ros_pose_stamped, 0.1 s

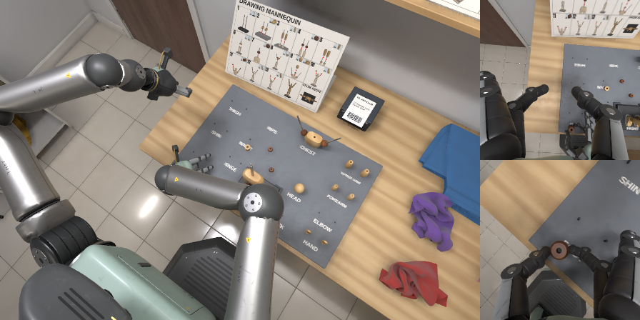R 416 264 30, 35 36 -86, 70 -71 -1, 27, tips 0 -24 145, 23 94 136, 0 21 146, -23 94 136. L 595 338 265, 50 0 -87, -1 -100 0, 36, tips 0 28 145, 23 -100 131, 0 -26 147, -23 -102 129. Base. Camera 304 -163 1049, 22 25 -94, 55 -83 -9
right_pose: {position: {x: 0.4162, y: 0.2645, z: 0.0300}, orientation: {x: -0.894, y: -0.364, z: -0.240, w: 0.101}}
right_gripper: {position: 0.0271}
right_thumb: {thumb_x: 0.0000, thumb_y: -0.0240, thumb_z: 0.1448}
right_index: {index_x: 0.0230, index_y: 0.0942, index_z: 0.1362}
right_middle: {middle_x: 0.0000, middle_y: 0.0208, middle_z: 0.1463}
right_ring: {ring_x: -0.0230, ring_y: 0.0941, ring_z: 0.1364}
left_pose: {position: {x: 0.5947, y: 0.3380, z: 0.2649}, orientation: {x: 0.966, y: -0.003, z: 0.258, w: 0.001}}
left_gripper: {position: 0.0364}
left_thumb: {thumb_x: 0.0000, thumb_y: 0.0280, thumb_z: 0.1447}
left_index: {index_x: 0.0230, index_y: -0.1001, index_z: 0.1315}
left_middle: {middle_x: 0.0000, middle_y: -0.0261, middle_z: 0.1465}
left_ring: {ring_x: -0.0230, ring_y: -0.1023, ring_z: 0.1293}
base: {forward: 0.0000, left: 0.0000, turn_left: 0.000}

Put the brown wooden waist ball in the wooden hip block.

right_pose: {position: {x: 0.4162, y: 0.2645, z: 0.0299}, orientation: {x: -0.894, y: -0.364, z: -0.240, w: 0.101}}
right_gripper: {position: 0.0118}
right_thumb: {thumb_x: 0.0000, thumb_y: -0.0185, thumb_z: 0.1432}
right_index: {index_x: 0.0230, index_y: 0.0876, index_z: 0.1407}
right_middle: {middle_x: 0.0000, middle_y: 0.0126, middle_z: 0.1438}
right_ring: {ring_x: -0.0230, ring_y: 0.0884, ring_z: 0.1397}
left_pose: {position: {x: 0.5948, y: 0.3379, z: 0.2648}, orientation: {x: 0.966, y: -0.003, z: 0.258, w: 0.001}}
left_gripper: {position: 0.0362}
left_thumb: {thumb_x: 0.0000, thumb_y: 0.0279, thumb_z: 0.1446}
left_index: {index_x: 0.0230, index_y: -0.1035, index_z: 0.1281}
left_middle: {middle_x: 0.0000, middle_y: -0.0259, middle_z: 0.1465}
left_ring: {ring_x: -0.0230, ring_y: -0.1023, ring_z: 0.1294}
base: {forward: 0.0002, left: 0.0000, turn_left: 0.000}
